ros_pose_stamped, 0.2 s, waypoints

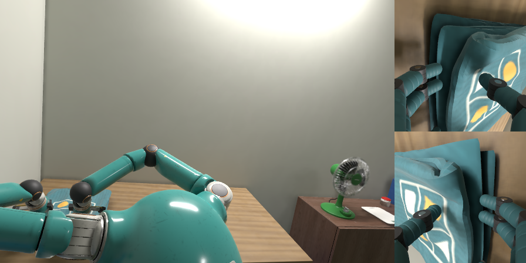R 455 134 65, 56 -20 -81, -73 35 -59, 48, tips 0 -33 145, 12 33 146, -12 32 146. L 508 254 67, 51 -29 -81, 76 -29 59, 46, tips 0 33 145, 12 -31 147, -12 -31 146. Base. Camera -525 395 669, 77 -61 -18, -60 -79 14
right_pose: {position: {x: 0.4554, y: 0.1343, z: 0.0650}, orientation: {x: -0.514, y: 0.800, z: -0.245, w: 0.190}}
right_gripper: {position: 0.0481}
right_thumb: {thumb_x: 0.0000, thumb_y: -0.0331, thumb_z: 0.1453}
right_index: {index_x: 0.0115, index_y: 0.0326, index_z: 0.1463}
right_middle: {middle_x: -0.0115, middle_y: 0.0316, middle_z: 0.1462}
left_pose: {position: {x: 0.5080, y: 0.2541, z: 0.0666}, orientation: {x: 0.791, y: 0.527, z: 0.139, w: 0.279}}
left_gripper: {position: 0.0464}
left_thumb: {thumb_x: 0.0000, thumb_y: 0.0327, thumb_z: 0.1455}
left_index: {index_x: 0.0115, index_y: -0.0309, index_z: 0.1466}
left_middle: {middle_x: -0.0115, middle_y: -0.0307, middle_z: 0.1464}
base: {forward: 0.0000, left: 0.0000, turn_left: 0.000}

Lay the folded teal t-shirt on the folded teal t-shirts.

right_pose: {position: {x: 0.4515, y: 0.1359, z: 0.0669}, orientation: {x: -0.514, y: 0.801, z: -0.240, w: 0.189}}
right_gripper: {position: 0.0458}
right_thumb: {thumb_x: 0.0000, thumb_y: -0.0318, thumb_z: 0.1454}
right_index: {index_x: 0.0115, index_y: 0.0306, index_z: 0.1463}
right_middle: {middle_x: -0.0115, middle_y: 0.0306, middle_z: 0.1462}
left_pose: {position: {x: 0.5050, y: 0.2554, z: 0.0686}, orientation: {x: 0.791, y: 0.528, z: 0.137, w: 0.277}}
left_gripper: {position: 0.0472}
left_thumb: {thumb_x: 0.0000, thumb_y: 0.0320, thumb_z: 0.1454}
left_index: {index_x: 0.0115, index_y: -0.0339, index_z: 0.1466}
left_middle: {middle_x: -0.0115, middle_y: -0.0306, middle_z: 0.1466}
